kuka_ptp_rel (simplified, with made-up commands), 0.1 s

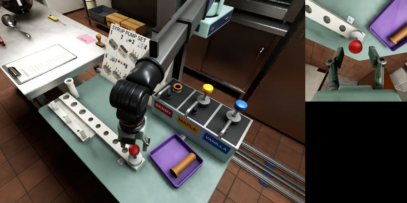R joints 74 89 226 226 -1 -88 -16, 297 -882 136, -1 -2 -100, 85 53 -2, 60. Torso joints 705. Base. Camera 497 -1040 634, -42 52 -75, 76 65 2

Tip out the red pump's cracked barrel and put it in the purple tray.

PTP_REL {A1 -1.41, A2 0.95, A3 -13.8, A4 -13.8, A5 -4.11, A6 1.45, A7 -6.14}
GRIP(56.0)
